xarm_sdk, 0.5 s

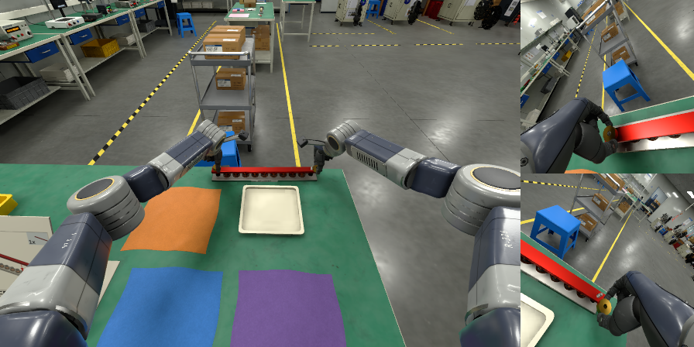R 724 -204 72, 0 0 -100, 100 -2 0, 13, tips 15 28 124, 15 66 125, 7 45 62, -10 43 56, -22 42 51. L 750 161 56, 0 0 -100, -94 -34 0, 11, tips 15 -28 124, 20 -64 126, 7 -44 67, -10 -40 60, -21 -40 54. Base. Head 0 43. Camera 119 -1 610, 73 0 -68, 0 -100 0
right.set_servo_cartesian([723.9, -204.3, 72.0, -179.7, -0.3, 88.6])
right.set_gripper_position(114)
right.move_thumb(14.5, 27.9, 124.4)
right.move_index(15.2, 66.3, 125.4)
right.move_middle(6.7, 45.2, 62.4)
right.move_ring(-9.8, 42.9, 55.5)
right.move_little(-21.8, 41.6, 51.2)
left.set_servo_cartesian([750.5, 160.9, 55.9, -180.0, -0.1, -69.8])
left.set_gripper_position(99)
left.move_thumb(15.4, -27.5, 124.1)
left.move_index(19.7, -63.8, 125.6)
left.move_middle(6.6, -43.7, 67.0)
left.move_ring(-9.8, -40.2, 59.6)
left.move_little(-21.1, -39.8, 54.0)
base.move(0.0, 0.0, 0.0)
head.move(0.0, 42.9)

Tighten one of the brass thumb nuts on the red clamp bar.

right.set_servo_cartesian([723.9, -204.3, 72.2, -179.7, -0.3, 88.6])
right.set_gripper_position(0)
right.move_thumb(15.2, 36.9, 122.5)
right.move_index(16.7, 56.7, 122.7)
right.move_middle(6.7, 44.5, 63.3)
right.move_ring(-10.0, 43.1, 55.1)
right.move_little(-21.4, 41.6, 51.3)
left.set_servo_cartesian([751.0, 160.7, 55.9, -180.0, 0.0, -69.9])
left.set_gripper_position(0)
left.move_thumb(17.8, -53.0, 115.1)
left.move_index(20.0, -36.9, 114.5)
left.move_middle(6.6, -44.8, 62.7)
left.move_ring(-9.7, -41.6, 56.7)
left.move_little(-21.1, -40.4, 52.0)
head.move(0.1, 43.0)
